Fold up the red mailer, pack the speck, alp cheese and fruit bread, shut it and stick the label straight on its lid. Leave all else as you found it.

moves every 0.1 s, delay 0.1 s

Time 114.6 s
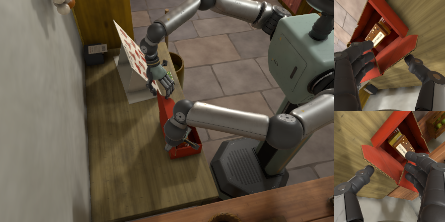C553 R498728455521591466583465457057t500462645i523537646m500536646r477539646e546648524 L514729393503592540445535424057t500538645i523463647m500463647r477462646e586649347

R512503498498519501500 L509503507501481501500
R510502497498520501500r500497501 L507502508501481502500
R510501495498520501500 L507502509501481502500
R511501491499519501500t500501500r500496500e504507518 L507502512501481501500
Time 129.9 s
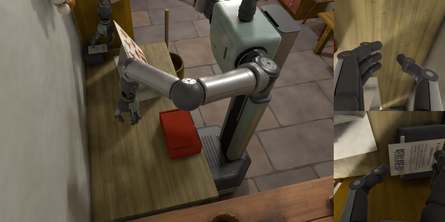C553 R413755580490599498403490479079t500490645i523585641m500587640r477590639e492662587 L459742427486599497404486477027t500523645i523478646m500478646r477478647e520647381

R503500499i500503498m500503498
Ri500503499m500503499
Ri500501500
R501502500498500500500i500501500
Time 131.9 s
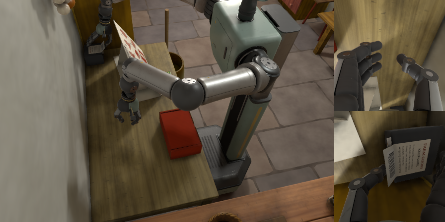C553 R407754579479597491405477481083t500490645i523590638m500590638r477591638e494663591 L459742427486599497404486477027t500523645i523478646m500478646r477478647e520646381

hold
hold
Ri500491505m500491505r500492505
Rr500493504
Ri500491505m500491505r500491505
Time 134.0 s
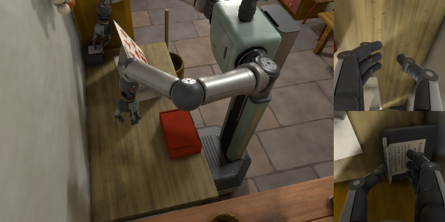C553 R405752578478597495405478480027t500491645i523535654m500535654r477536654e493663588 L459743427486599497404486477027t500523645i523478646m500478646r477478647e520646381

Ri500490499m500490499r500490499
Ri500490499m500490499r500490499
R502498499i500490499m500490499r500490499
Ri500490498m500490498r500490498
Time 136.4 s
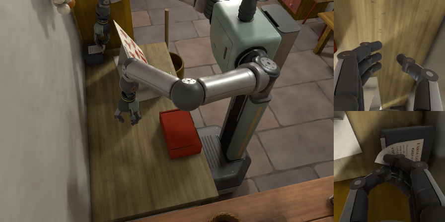C553 R404752578478597495405478480000t500496642i523496640m500509646r477496640e492662588 L459743427486599497404486477027t500523645i523478646m500478646r477478647e520646381

Rt500513493i500501499m500493497r500501499
hold
hold
Rt500496502i500508504r500507504
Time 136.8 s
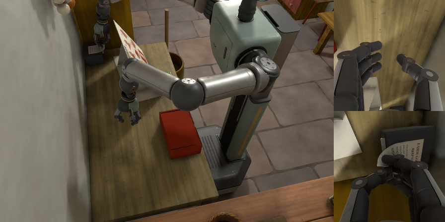C553 R404752578478597495405478480000t500499641i523497640m500511646r477497639e492662588 L459743427486599497404486477027t500523645i523478646m500478646r477478647e520646381

Rt500493503i500509505r500509505
Rt500490503i500509504r500509504
Rt500492503i500509504m500493497r500509504
Ri500508502r500509503
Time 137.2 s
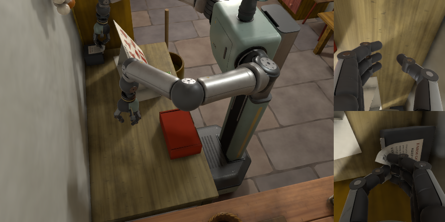C553 R404752578478597495405478480000t500492643i523508645m500508646r477508645e492662588 L458743427486599497404486477027t500523645i523478646m500478646r477478647e520646381

Rt500497502i500506502
Rt500500501
hold
hold
Rt500505497
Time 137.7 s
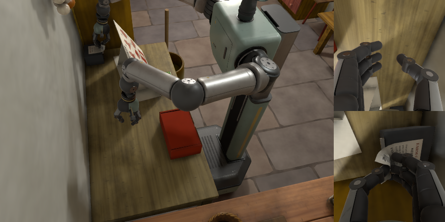C553 R404752578478597495405478480000t500493644i523513646m500508646r477513646e492662588 L459743427486599497404486477027t500523645i523478646m500478646r477478647e520646381

Rt500508495
Rt500509494
Rt500509494m500491496
Rt500510495
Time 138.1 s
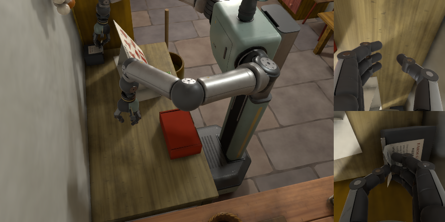C553 R404752578478597495405478480000t500495642i523513646m500509645r477513646e493662588 L459743427486599497404486477027t500523645i523478646m500478646r477478647e520646381

hold
Rt500510496
Rt500509497
Rt500508498
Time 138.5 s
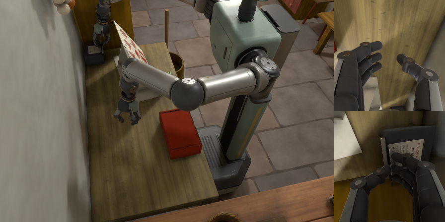C553 R404752578478597495405478480000t500496642i523513646m500509646r477513646e492662588 L459743427486599497404486477027t500523645i523478646m500478646r477478647e520646381

Rt500506498
hold
hold
hold
R500494499500500501500
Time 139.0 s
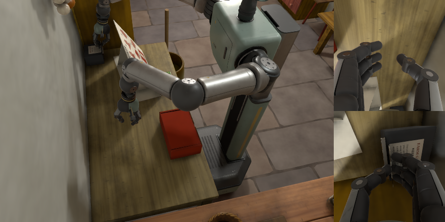C553 R404752578478597495405478480000t500496643i523513646m500510646r477513646e492662588 L459743427486599497404486477027t500523645i523478646m500478646r477478647e520646381

R499490498500500502500
R498487498500500503500
R497486498500500503500
R496484498499500504500
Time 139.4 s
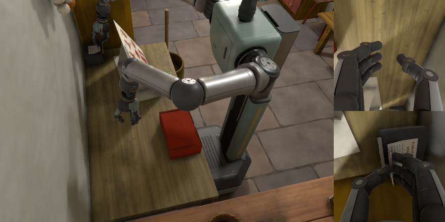C553 R402747577474596495406474480000t500496643i523513646m500510646r477513646e494661589 L459742427486599497404486477027t500523645i523478646m500478646r477478647e520646381

R495483498499500506500
R495480498498500508500
R495478498498500509500
R496475498498500510500
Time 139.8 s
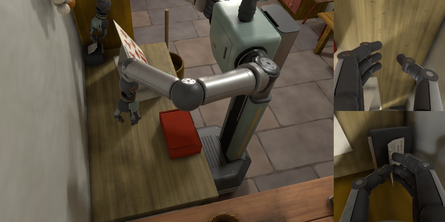C553 R400740577465593493409464481000t500496643i523513646m500510646r477513646e498659595 L459743427486599497404486477027t500523645i523478646m500478646r477478647e520646381

R496472498498500511500
R496470498497500511500
R498472499497500511500e514495514
R499481499e509496508
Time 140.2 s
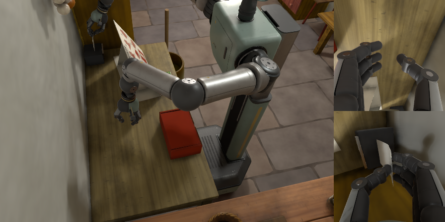C553 R397728576450586489416449482000t500496643i523513646m500510646r477513646e505657603 L459743427486599497404486477027t500523645i523478646m500478646r477478647e520647381

R501492499
R501498499500500501500
R501500499
hold
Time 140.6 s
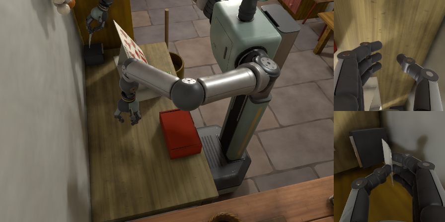C553 R397726576448585489417447483000t500496643i523513646m500510646r477513646e507657604 L458743427486599497404486477027t500523645i523478646m500478646r477478647e520647381

R503496498
R507480494499500504500
R510462489498499508500
R512454486498499510500
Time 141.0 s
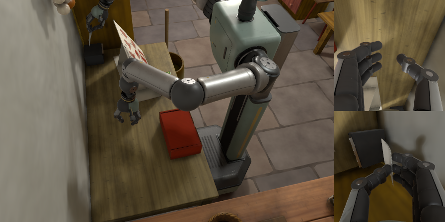C553 R398718574443581487421442483000t500496643i523513646m500510646r477513646e511657607 L458743427486599497404486477027t500523645i523478646m500478646r477478647e520646381

R512455485498499510500
R513457483498499509500
R514459480498499509500e513495508
R518463476498500509500
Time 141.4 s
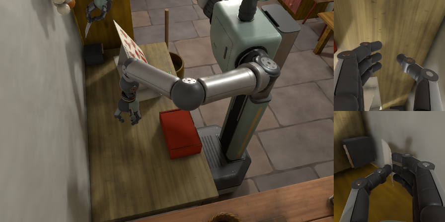C553 R404699567432572484430430484000t500496643i523513646m500510646r477513646e518655612 L459743427486599497404486477027t500523645i523478646m500478646r477478647e520647381

R522467471498500508500
R525473468498499506500
R526476466498499506500
R526478466499500505500
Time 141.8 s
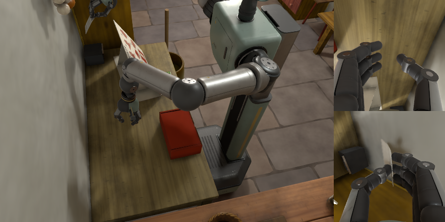C553 R413687553425563482438423486000t500496643i523513646m500510646r477513646e522655615 L459742427486599497404486477027t500523645i523478646m500478646r477478647e520647381

R527478464499500505500
R527478464499500506500e495488494
R525480467499500505500e495486494
R516487480499500503500
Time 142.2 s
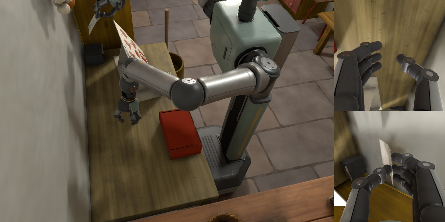C553 R424678538420557481445418487000t500496643i523513646m500510646r477513646e520650613 L459743427486599497404486477027t500523645i523478646m500478646r477478647e520647382

R506495493
hold
hold
hold
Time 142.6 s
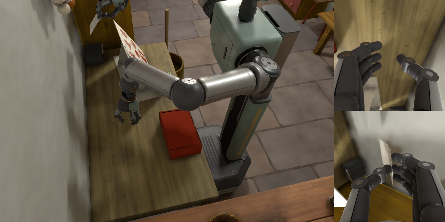C553 R425677537419556481446417488000t500496643i523513646m500510646r477513646e520650612 L458743427486599497404486477027t500523645i523478646m500478646r477478647e520647382

hold
B498502500
B491507500
B481514501
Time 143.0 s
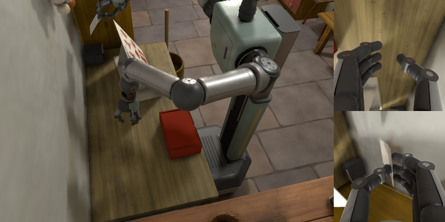C553 R426678536419556481445417488000t500496643i523513646m500510646r477513646e522650612 L460743427487599496404486477027t500523645i523478646m500478646r477478647e521647381

B471521501
B463527501
B455533501
B451536502
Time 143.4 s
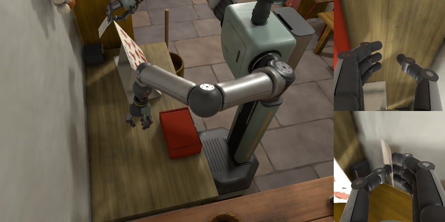C553 R444677528419556481446417487000t500496643i523513646m500510646r477513646e539649604 L478742418486599497404486477027t500523645i523478646m500478646r477478647e540646372

B450537502
B450537501
B452536501
B454534501
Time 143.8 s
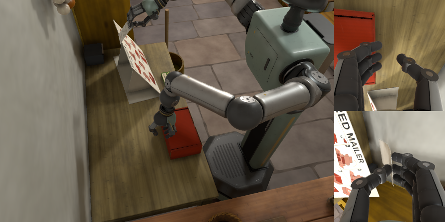C553 R469677516419556481446417487000t500496643i523513646m500510646r477513646e564650592 L504743407486599497404486476027t500523645i523478646m500478646r477478647e565647362

B460529502
B467524501
B476517501
B486510500
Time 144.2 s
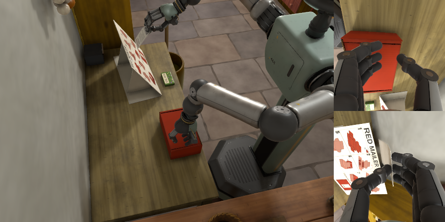C553 R487676508419556480446417487000t500496643i523513646m500510646r477513646e580650585 L522742398486599497404486476027t500523645i523478646m500478646r477478647e582647354

hold
hold
hold
hold
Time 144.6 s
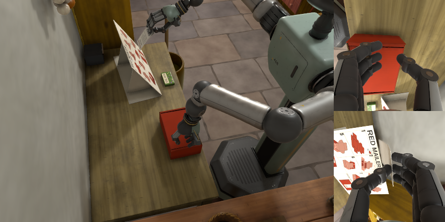C553 R486678508420556480445417487000t500496643i523513646m500510646r477513646e581650584 L521743399487599496404486476027t500523645i523478646m500478646r477478647e584647354

hold
hold
hold
hold
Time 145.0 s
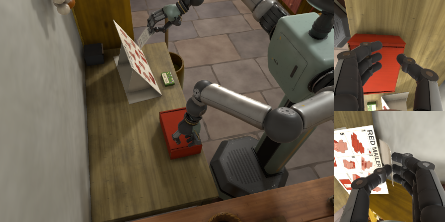C553 R488677508419556480446417487000t500496643i523513646m500510646r477513646e582650584 L523742398486599497404486476027t500523645i523478646m500478646r477478647e584647353

hold
hold
R504505479501497505500
R506511458503495509500
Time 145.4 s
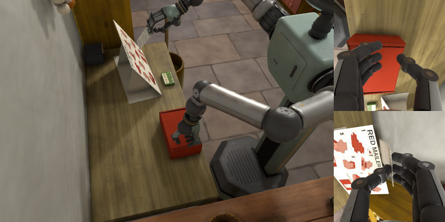C553 R488679502418552479450415484000t500496643i523513646m500510646r477513646e581650584 L522742399486599496404486476027t500523645i523478646m500478646r477478647e584647354

R507516449503494511500
R506516449502494511500e477498481
R508518452502494510500e476497478
R511518455501495509500
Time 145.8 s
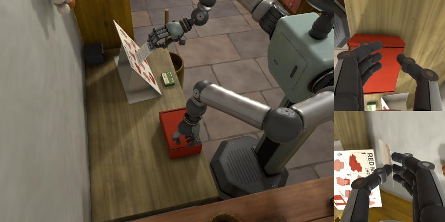C553 R489685483413542474463410478000t500496643i523513646m500510646r477513646e570648575 L522743398487599497404486476027t500523645i523478646m500478646r477478647e584647354

R513520456499496508500
R515522456498497507500 L501499500
R517523457498497506500e471506466 L498499500
R519524458498498505500e473507462 L495498502
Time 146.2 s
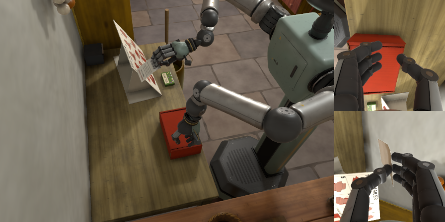C553 R496696462410531469475406478000t500496643i523513646m500510646r477513646e558650562 L521742399486599496404486476027t500523645i523478646m500478646r477478647e584647354

R520525462497499504500e471513459 L491497504500500501500
R522527464497500503500e472524456 L486495506
R521525470497501502500e477542461 L484495506500501501500
R520522476497502501500e485561471 L484495507500501502500
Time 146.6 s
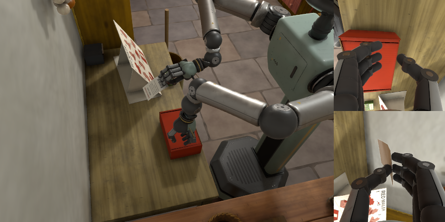C553 R503707448409526468479404482000t500496643i523513646m500510646r477513646e547662544 L516741401485599497404485477027t500523645i523478646m500478646r477478647e581646359

R519521479497502500500e495565479 L483496508
R523525479497504499500e501563483 L478493509499500502500
R526528479497505499500e504553478 L474493510499500502500
R528530481498505498500e504543473 L471492512
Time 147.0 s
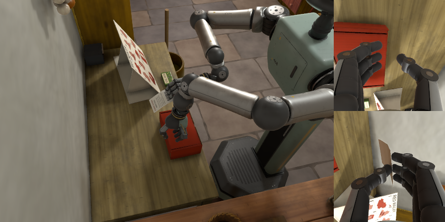C553 R511718439408526472477404487000t500496643i523513646m500510646r477513646e547691536 L506739405483598496404482477027t500523645i523478646m500478646r477478647e577646367

R527529482498505497500e505535473 L471493511500501502500
R526530484498506496500 L470492512500501503500
R524527487498505496500 L473493511499501503500
R515516493 L485495507
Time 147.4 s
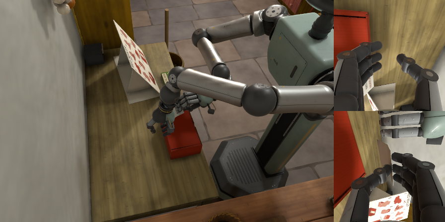C553 R523732432407531479470405493000t500496643i523513646m500510646r477513646e550706525 L491736410480598496404480479027t500523645i523478646m500478646r477478647e572648381

L496497503500500501500
R501499499500500500500
R501499499
L502500499
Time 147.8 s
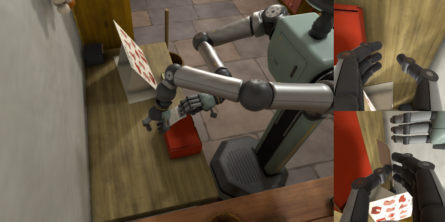C553 R523732432407531479470405493000t500496643i523513646m500510646r477513646e550707524 L491736411480598496405479478027t500523645i523478646m500478646r477478647e572648383

hold
R501499501 L502499500
R500500501
hold
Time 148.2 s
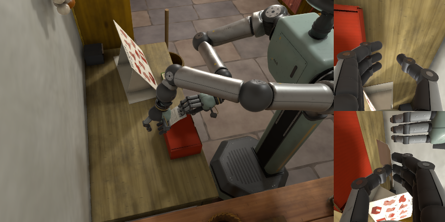C553 R523733432407531479470405493000t500496643i523513646m500510646r477513646e550707525 L491736410480598496405479479027t500523645i523478646m500478646r477478647e572648382

R501499500
hold
hold
R503503500 L504502506
R504511501 L508506514
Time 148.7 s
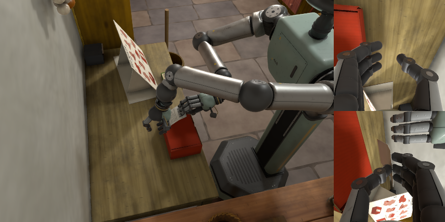C553 R523734432407531479470405493000t500496643i523513646m500510646r477513646e550707524 L492737412480598496405479479027t500523645i523478646m500478646r477478647e572648383

R505515501 L511509520
R506516501499500500500 L511509522
R506517501 L511509521
R505516501500499499500 L512510520
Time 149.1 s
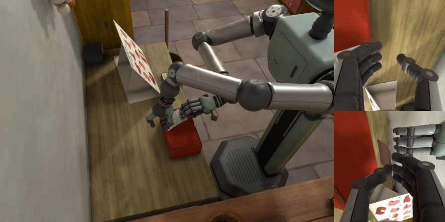C553 R525741433407530478470405494000t500496643i523513646m500510646r477513646e549704522 L496740420480598496405479479027t500523645i523478646m500478646r477478647e571650385

R506514500 L511510515
R507512501500500498500 L511511510
R507510501501500497500 L511512507
R507509501501500497500 L511512506
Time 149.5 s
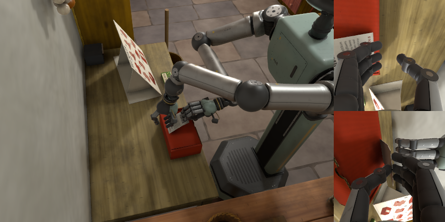C553 R527747433409534478467406493000t500496643i523513646m500510646r477513646e549705521 L500746426480598496405479478027t500523645i523478646m500478646r477478647e571652385

R507508501501500497500 L511512505
R506508501501500497500 L510511505
R505506501 L509511504
R503503501 L507510502
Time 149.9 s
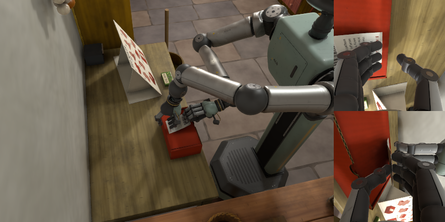C553 R529750434410537478464407492000t500496643i523513646m500510646r477513646e550707522 L504751428480598496405479478027t500523645i523478646m500478646r477478647e570655384

L504510500
L504510500
L504509500
L504509500
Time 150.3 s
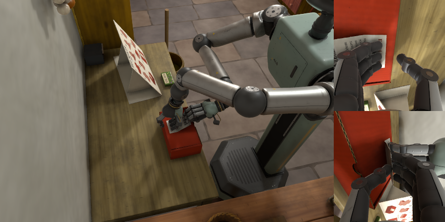C553 R529751434410537478464407492000t500496643i523513646m500510646r477513646e550707522 L505755428480598496405479478026t500523645i523480646m500479646r477480646e570657383

L504510500m500499501
Li500497501r500497501
Li500495502m500496502
Lm500495502r500494502
Rt500495500i500502500m500495497r500503500 Li500493503m500494503
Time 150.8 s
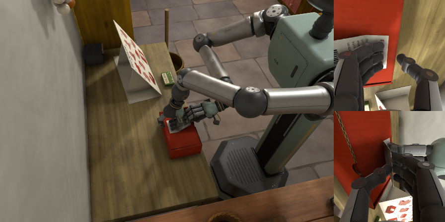C553 R529750434410537478464407492000t500496643i523513646m500509646r477513646e550707522 L506755428480598496405479478024t500523645i523482645m500482645r477482645e570658383

Rt500491501i500505499m500504499r500505500 Li500492503m500493503r500493503
Rt500491501r500506500 Lm500492503r500492503
Rt500489502i500506500m500504499r500506500 Li500491503m500492503r500492503
Rt500489502i500505501m500506500 Li500491503m500492503r500491503
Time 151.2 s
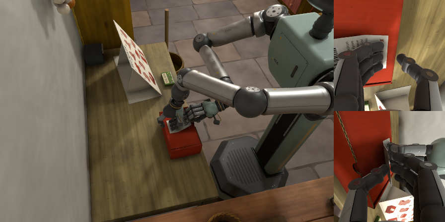C553 R530750434410537478464407492007t500487644i523517646m500512645r477519646e550707522 L506755428480598496405479478024t500523645i523481645m500481645r477481646e570658383

Rt500491503m500507501 Li500490504m500491504
Rt500497502m500508501 Li500490504r500490503
Rt500506501m500505501 Li500489503m500491503
Rt500508500m500503501 Li500489503m500490503r500490503
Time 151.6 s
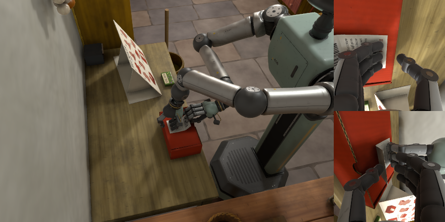C553 R530750434410537478464407492021t500481647i523521647m500520645r477521646e550707522 L505755428480598496405479478025t500523645i523480646m500480646r477480646e570658383

Rt500510498
Rt500514496 Li500489503m500490503
Rt500516493 Li500488503m500490503
Lr500490502
